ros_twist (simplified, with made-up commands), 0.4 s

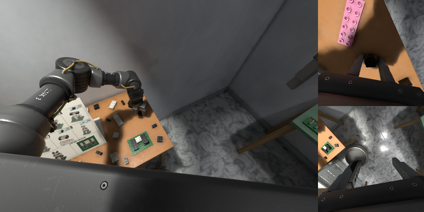R 371 -350 521, 0 0 -100, 18 -98 0, 110. L 527 176 18, 0 0 -100, -22 -98 0, 41. Camera 120 7 739, 55 6 -83, 10 -99 0

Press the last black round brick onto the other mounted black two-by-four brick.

right_twist: {linear: {x: 0.000, y: 0.000, z: 0.000}, angular: {x: 0.00, y: 0.00, z: 0.00}}
right_gripper: {position: 0.110}
left_twist: {linear: {x: 0.000, y: 0.000, z: 0.000}, angular: {x: 0.00, y: 0.00, z: 0.00}}
left_gripper: {position: 0.001}
